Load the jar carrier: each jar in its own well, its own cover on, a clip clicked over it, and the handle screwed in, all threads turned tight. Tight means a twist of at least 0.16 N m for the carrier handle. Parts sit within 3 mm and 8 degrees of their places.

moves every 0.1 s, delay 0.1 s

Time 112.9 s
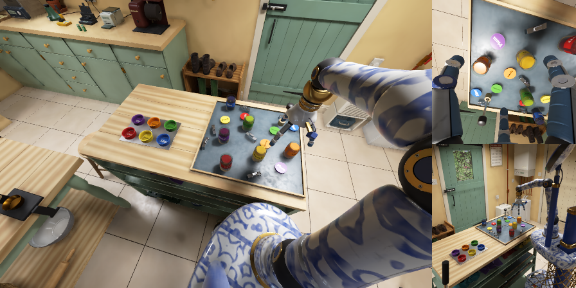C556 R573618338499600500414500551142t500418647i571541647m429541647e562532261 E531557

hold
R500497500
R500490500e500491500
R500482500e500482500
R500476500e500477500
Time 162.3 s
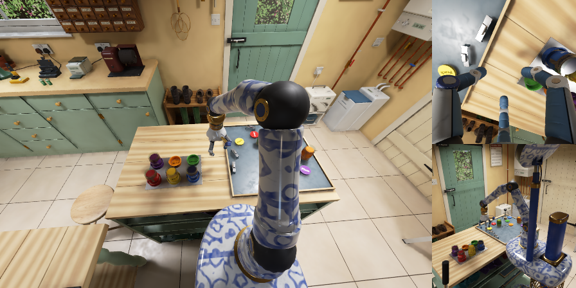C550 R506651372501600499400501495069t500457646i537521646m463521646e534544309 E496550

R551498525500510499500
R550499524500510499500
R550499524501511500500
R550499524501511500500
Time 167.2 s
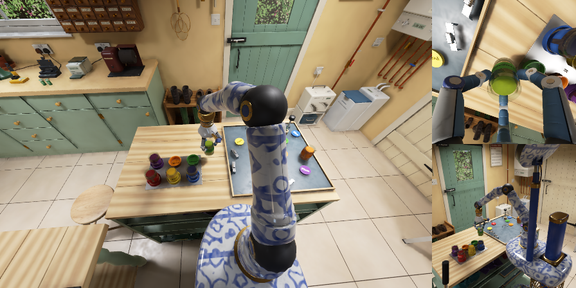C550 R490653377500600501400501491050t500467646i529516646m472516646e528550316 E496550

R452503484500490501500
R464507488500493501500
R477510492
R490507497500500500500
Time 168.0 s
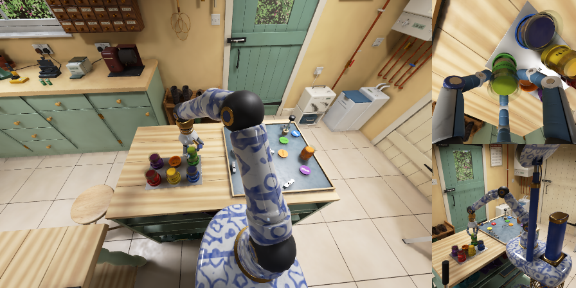C550 R471657371500600501402500479050t500467646i529516646m472516646e518554318 E496550

R500502501499500501500
R500509501
R500516501
R500519500
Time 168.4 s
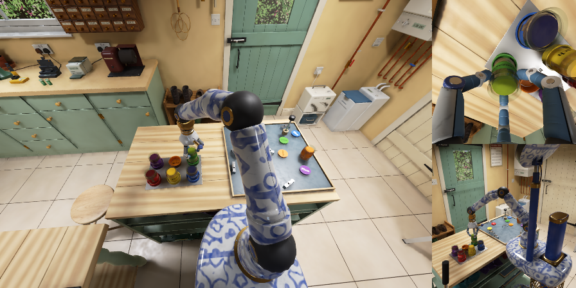C550 R471660371499600500402499479050t500467646i529516646m472516646e518555319 E496550

R500517499t500510497i485492495m514494495
R501510499t500503499i495497499m505498499
R501503500t500499500i501500500m499500500
Rt500499500i501500500m499501500
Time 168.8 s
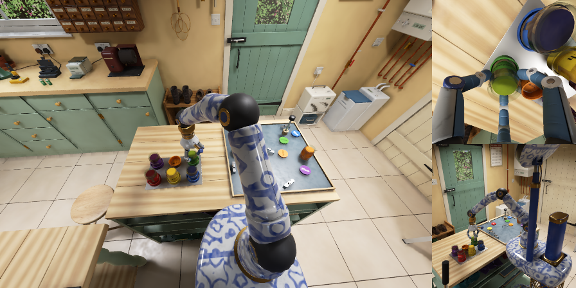C550 R471666371499600500402499479051t500467646i530517646m471516646e517558322 E496550

Rt500498500i501501500m499501500
R500500500t500498500i501501500m498501500
Rt500495500i503502500m496502500
Ri503502500m496503500
hold
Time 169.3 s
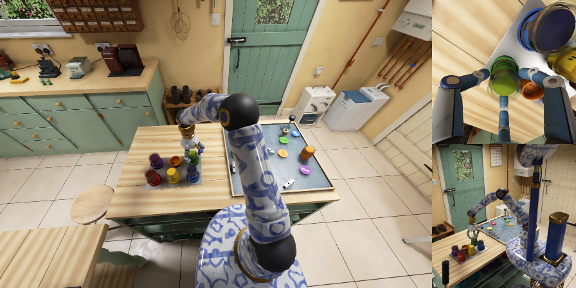C550 R471666371499600500402499479059t500462646i533519646m468518646e517558322 E496550

hold
Rt500499500
Rt500499501m499500501
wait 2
R500492500
R500483500
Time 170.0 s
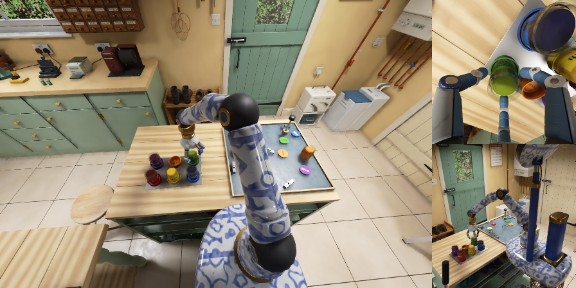C550 R471666371499600500402499479065t500460647i535520646m465520647e517558322 E496550

R500476499
R502475500t500498500i502502501m498501500
R510476501
R520480501500501500500t500498500i502501500
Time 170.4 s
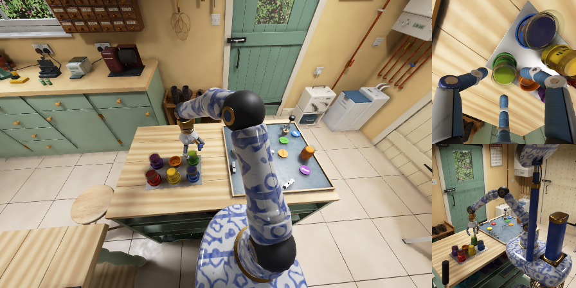C550 R471656371499600500402499479066t500459647i536521647m464520647e519554319 E496550

R535485501500505500500
R546490502499510500500
R553493502499513500500
R556496502500514499500
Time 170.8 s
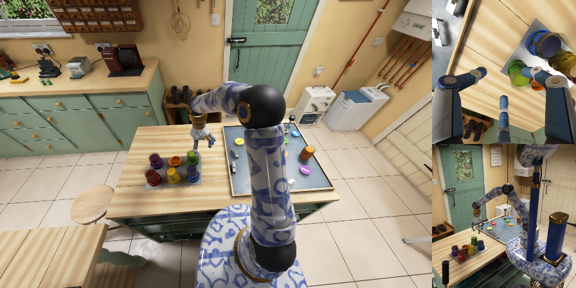C550 R487650372499600500401499489069t500458647i537521647m463521647e526548314 E496550

R556498502500514499500
R555499502499512500500
R556500502499512500500
R557500502500512499500
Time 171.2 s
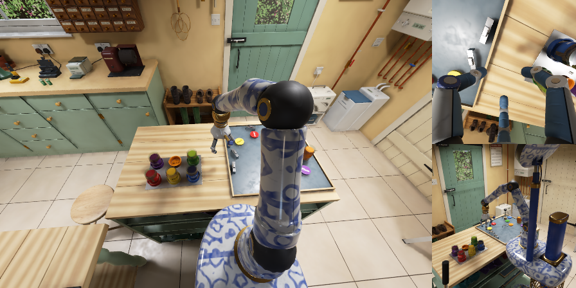C550 R511650373498600500400498508069t500458647i537521647m463521647e535544309 E496550

R556500502500512499500
R555500502500511499500
R556499503500511499500
R556499503500511499500
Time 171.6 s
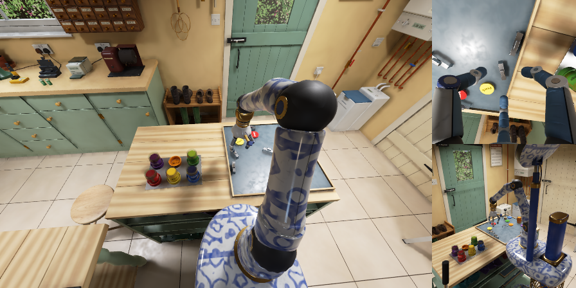C550 R535650374499600500403499525069t500458647i537521647m463521647e543542306 E496550

R556500502500512500500
R555500502500512500500
R556499502500512499500
R556499502500512499500
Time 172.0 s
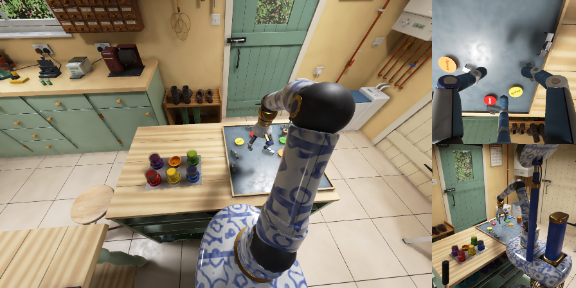C550 R558650375499600500409499542069t500458647i537521647m463521647e550543306 E496550

R555500502500511499500
R556500502500511499500
R556500502500512500500
R555499502500512500500
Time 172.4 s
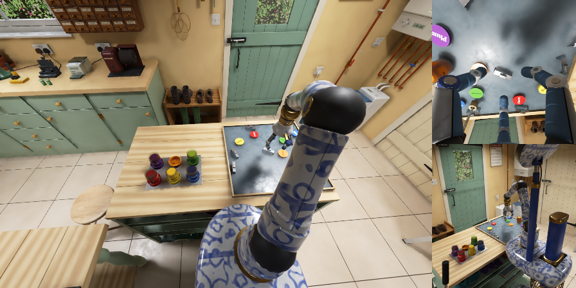C550 R582649376499600500418499557069t500458647i537521647m463521647e559546308 E496550

R555499503500512499500
R555500502500512499500
R555501502500513499500
R556502502500514499500
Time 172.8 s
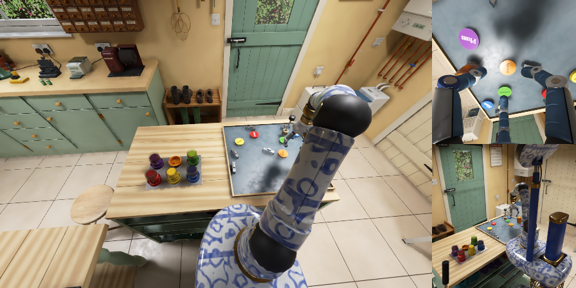C550 R606649377499600500429500571069t500458647i537521647m463521647e568552312 E496550

R553504503500513499500
R548507502501511499500
R535510501501506499500
R523511501
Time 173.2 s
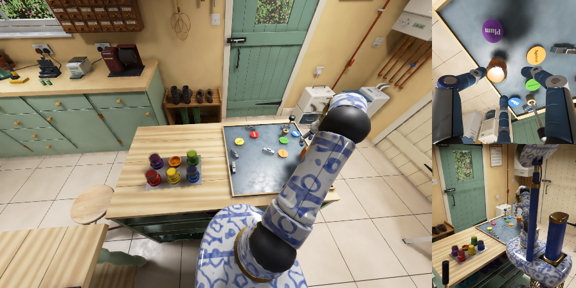C550 R628652378499600500443500582069t500458647i537521647m463521647e579563316 E496550

R511507501
hold
R500500500500500500500
hold
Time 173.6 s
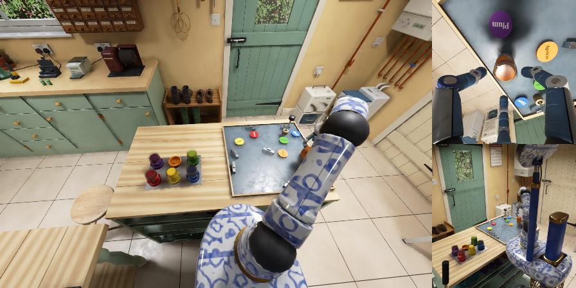C550 R632654378500600500443500582069t500458647i537521647m463521647e583567318 E496550

hold
hold
hold
R499500500
R498499500
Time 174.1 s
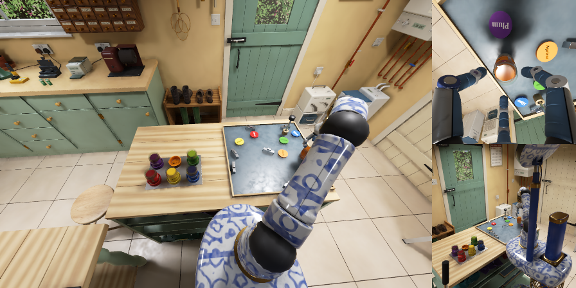C550 R632654378500600500443500582069t500458647i537521647m463521647e583568318 E496550

hold
hold
hold
R500508500
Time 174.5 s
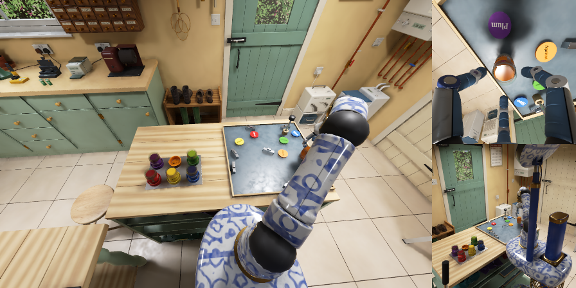C550 R631654378500600500443500582069t500458647i537521647m463521647e583567318 E496550

R500516500
R500523500
R500525500t500503500i498499500m503499500
R500523500t500509500i493496500m508496500
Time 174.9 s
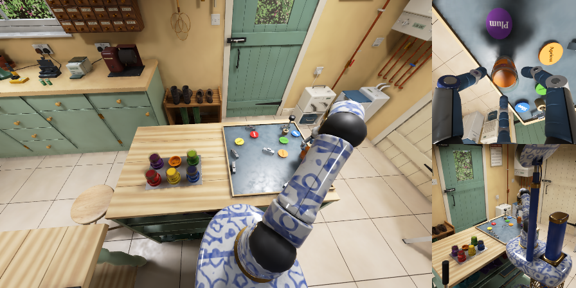C550 R631661378500600500443500582069t500458647i537521647m463521647e583569319 E496550

R500517500t500512500i490494500m511494500
R500509500t500511500i489494500m510494500
Rt500503499i496498499m504497499
Rt500508497i489494496m511493496
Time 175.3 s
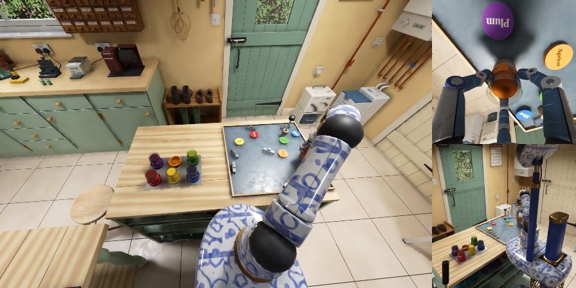C550 R631667378500600500443500582052t500467647i530518647m471517648e585572320 E496550

R500501500t500514494i482489492m519489491
Rt500517494i480488492m521488491
hold
hold
R499490500
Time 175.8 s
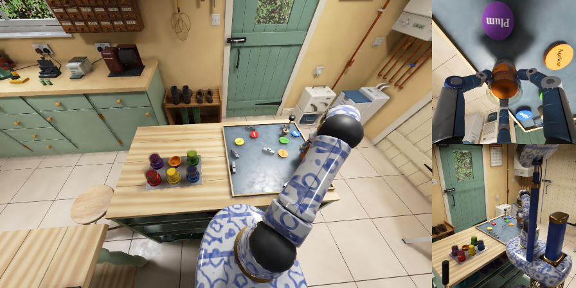C550 R631667378500600500443500582050t500468646i529517646m472516646e585572320 E496550

R496481499
R485476499
R472476498500499500500
R459480498500493500500e473471493
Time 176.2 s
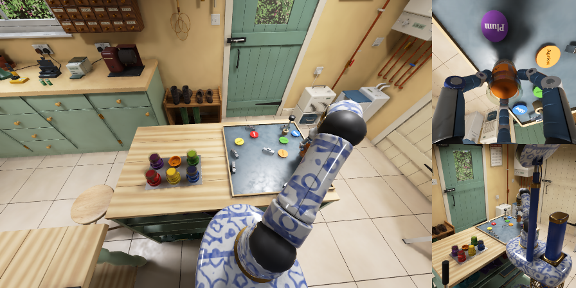C550 R627660378500600500443500582050t500468646i529517646m472517646e582568319 E496550

R450484497500487500500
R445487497500486500500
R444489497500487500500
R445491497500488500500
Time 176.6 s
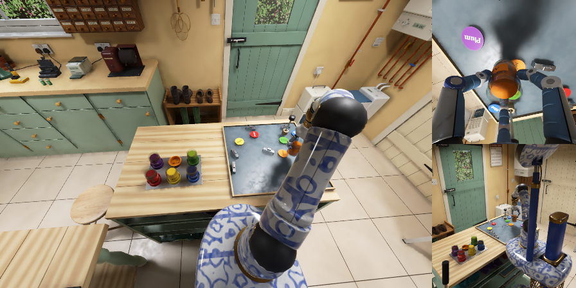C550 R606654377501600501430500571050t500468646i529517646m472517646e570556315 E496550

R445492497499488500500
R445492497499489501500
R445492498500489501500
R445492497500489501500
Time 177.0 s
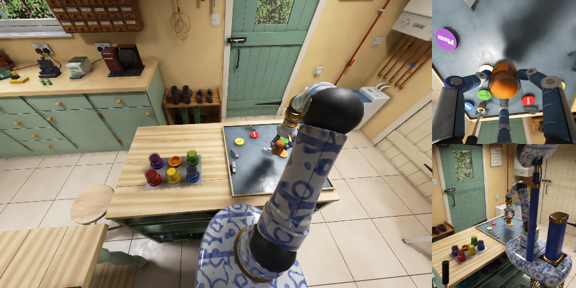C550 R583651376501600501419500559050t500468646i529517646m472517646e560547310 E496550

R444492497499489500500
R444491497500489500500
R445491497500488501500
R445492497500489501500
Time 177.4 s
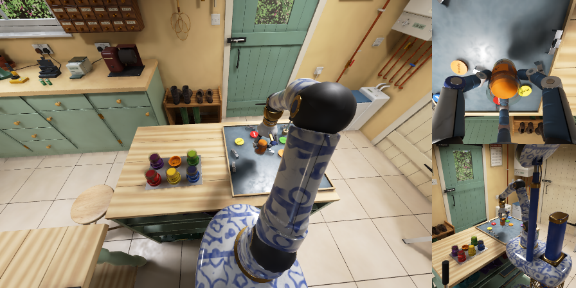C550 R559648374501600501410500544050t500468646i529517646m472517646e550543306 E496550

R444493497500489501500
R444492497500489500500
R445491497500489500500
R445492497500489501500
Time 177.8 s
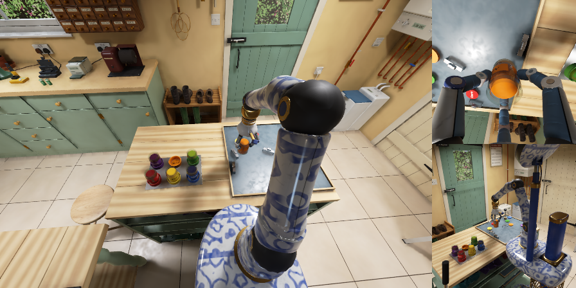C550 R535645373501600501404501529050t500468646i529517646m472517646e543540303 E496550

R445492497500489501500
R445492497500488500500
R445492497500488500500
R445492497500489501500
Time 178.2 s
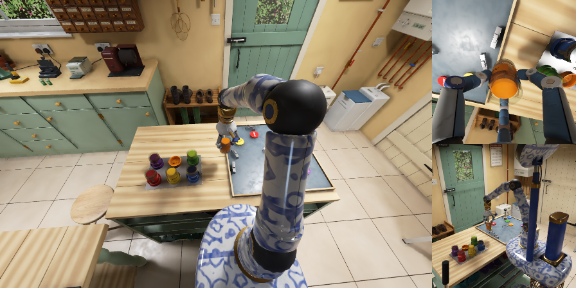C550 R512642372501600501401501512050t500468646i529517646m472517646e536540303 E496550

R445492497500489501500
R446492497500489501500
R445492497500489501500
R445492497500489500500
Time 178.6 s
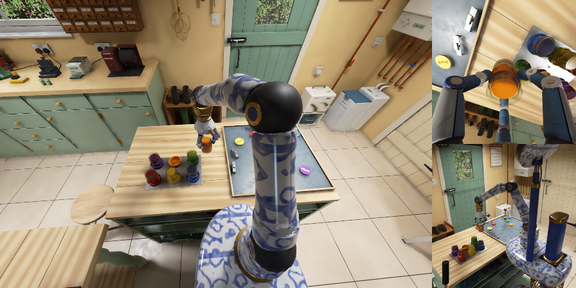C550 R488639370500600501400500496050t500468646i529517646m472517646e529543306 E496550

R444493497500488500500
R444497497500487501500
R446502497501487501500
R452511497501488501500
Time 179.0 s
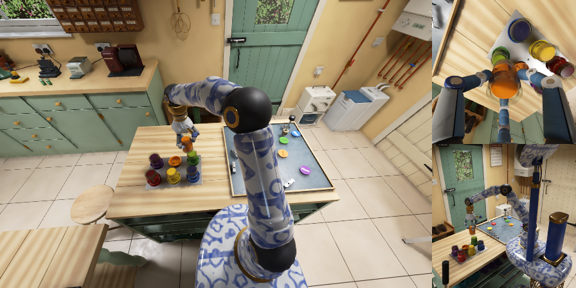C550 R464637369500600501403500478050t500468646i529517646m472517646e519548312 E496550

R458519498501490501500
R468530499500494501500
R477538499
R487535499
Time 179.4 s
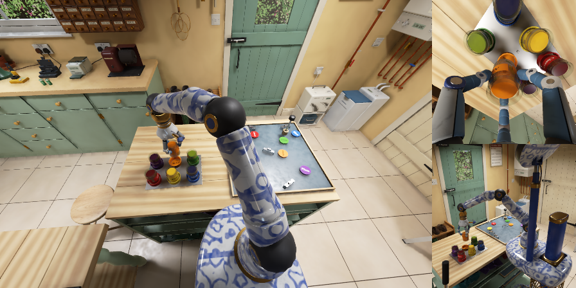C550 R448648368500600501406500466050t500468646i529517646m472517646e508557317 E496550

R495526499
R500513499
R501504500
hold
